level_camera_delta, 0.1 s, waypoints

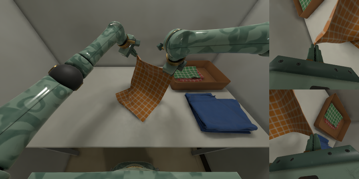R 202 296 386, 30 85 43, 59 -52 62, 2. L 3 296 571, 44 76 47, -51 65 -57, 3. Base. Head 0 49. Camera 552, 0 75 66, 100 0 0

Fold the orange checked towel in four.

R500499499500500500499 L499498499500500500503 B499499500 E501500
